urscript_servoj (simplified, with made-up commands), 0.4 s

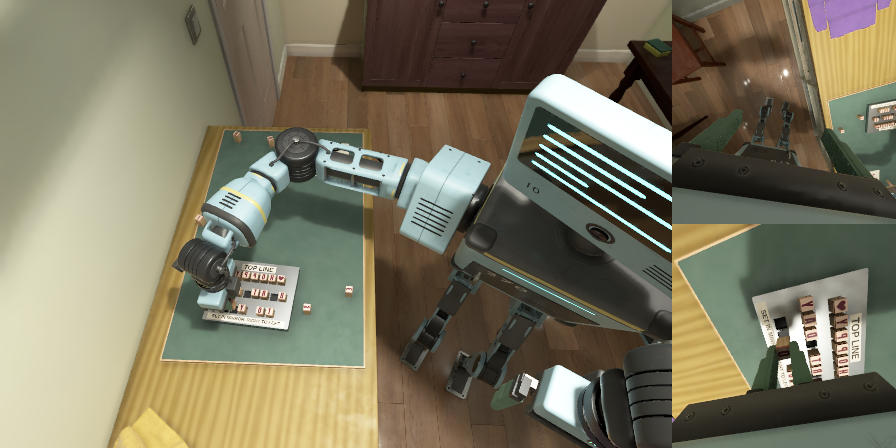R joints -47 100 67 85 -86 85 69, 454 -581 90, 1 0 -100, -90 -43 -1, 17. L joints 152 6 -80 66 -58 115 -109, 432 10 446, 0 0 -100, 0 -100 0, 110. Torso joints 427. Base. Camera 596 -184 949, -46 -29 -84, -54 84 0
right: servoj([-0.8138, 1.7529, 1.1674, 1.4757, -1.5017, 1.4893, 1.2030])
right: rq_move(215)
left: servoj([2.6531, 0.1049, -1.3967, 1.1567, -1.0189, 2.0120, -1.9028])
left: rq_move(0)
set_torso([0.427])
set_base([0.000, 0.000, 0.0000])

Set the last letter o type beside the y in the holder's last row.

right: servoj([-0.8527, 1.7596, 1.1284, 1.4717, -1.4980, 1.4114, 1.2025])
right: rq_move(254)
set_base([0.000, 0.000, -0.0001])
